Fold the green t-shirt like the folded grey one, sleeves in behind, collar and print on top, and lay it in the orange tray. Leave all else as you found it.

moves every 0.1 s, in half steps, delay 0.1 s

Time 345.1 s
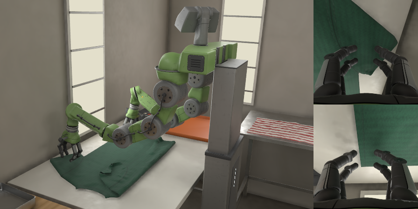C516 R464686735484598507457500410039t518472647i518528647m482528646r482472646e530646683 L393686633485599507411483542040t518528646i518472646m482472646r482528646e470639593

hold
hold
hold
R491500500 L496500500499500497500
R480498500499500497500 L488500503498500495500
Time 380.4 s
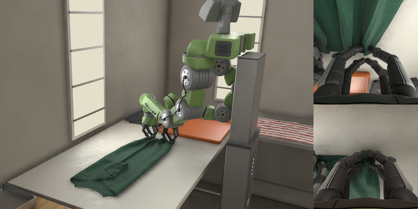C516 R527690709503600506590500457000t518495647i518508648m482515647r482489647e598636684 L498690724511597524410500543009t518512647i518487646m482493648r482506648e525632641

Rr500506500 Lt500467479i500544469m500544463r500455462
Rm500499500r500506500 L502508496t500468478i500542469m500544462r500455461
Rt500507497i500491496m500496499r500504498 Lt500469479r500456462
Rt500516492i500477488m500481493r500518491 Lm500543463
Rt500527483i500462474m500466481r500532478
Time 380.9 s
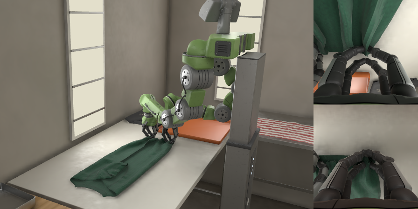C516 R527690709503600506590500457000t518496649i518507649m482516647r482493647e598636684 L498690724511597524410500543001t518509646i518491644m482495647r482504647e525632641

Rt500536473i500451458m500455468r500542465
hold
Rm500457469r500541466
Rt500534475r500541467 Li500540470
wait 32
R502494496501500503500 L501496494501500498500
R499482493 L500486491
R498474490498500504500 L497476488503500497500
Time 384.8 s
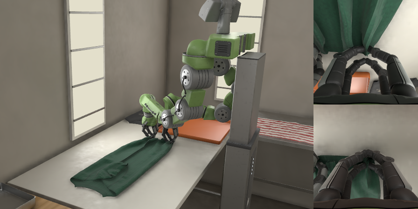C516 R527690709503600506590500457000t518498647i518507648m482512645r482495645e599636684 L498690724511596524410500543001t518509646i518492644m482495647r482504647e525632640

R497470488497500505500 L495470487
R495466487497500507500 L494466484503500497500
R496464485497500505500 L494462484504498500500
R494462484497500507500 L493460481504498500500
R493462481497500507500 L491456481503500497500
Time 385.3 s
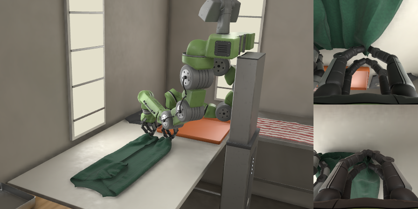C516 R526683707498600504590503457000t518498647i518507648m482512645r482495645e600634684 L497683721513596526410500543001t518508646i518492644m482495647r482504647e525633637

R491460481497500507500 L490456478503500497500
R491458481496500509500 L489456477505500498500
R491456476493500510500 L488454474504500500500
R490456473493500510500 L487452470506498501500
R488456473495500511500 L486452469508498502500
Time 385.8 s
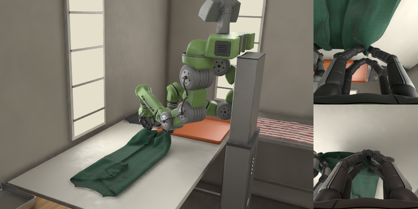C516 R523672702490599500590509457000t518498647i518507648m482512645r482495645e601632684 L493671716514594531409499542001t518508646i518492644m482495647r482504647e524632633

R487456472495502511500 L485452467507498503500
R486458469493502510500 L483452466505498503500
R485458467492500512500 L484454464506498501500
R485458467494500513500 L484456464506498501500
R486460469494500513500 L485456465505498503500
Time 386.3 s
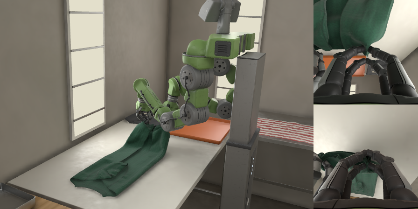C516 R519661694480598494588515456000t518498647i518507648m482512645r482495645e601630685 L489658707511592538408495540001t518509646i518492644m482495647r482504647e524631627

R487460470495502511500 L485458467505498503500
R487462472493502510500 L486460469505500503500
R487464472493502510500 L485462471504500502500
R488468473494502508500 L487466472504498502500
R488470473494500508500 L487468472
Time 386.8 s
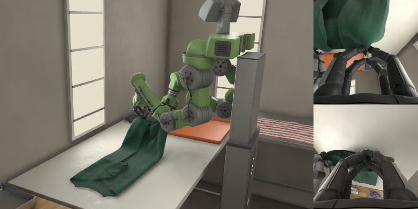C516 R515650686470595490586522453000t518498647i518507648m482512645r482495645e599630686 L485647699509590543408491538001t518509646i518492644m482495647r482504647e524629623

R489470475494500508500 L488472473504500500500
R490472478495502506500 L489472475504500500500
R490476478495502506500 L490476478
R491480481497500507500 L491480481502498501500
R494482484497500505500 L494482484
